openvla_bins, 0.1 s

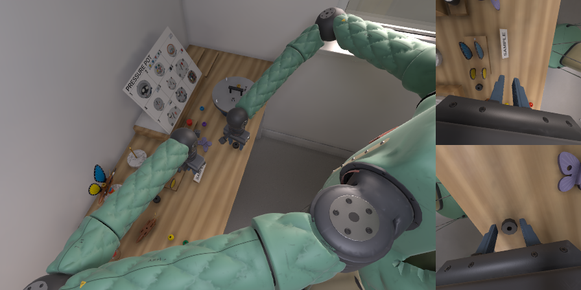R 86 -1 1212, 4 51 86, -83 -46 31, 48. L -98 93 986, 4 50 86, 82 47 -31, 18. Base. Camera 1073, -4 -50 -86

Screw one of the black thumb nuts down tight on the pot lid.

128 129 129 128 128 128 110 128 128 128 128 128 128 42 128 128 128
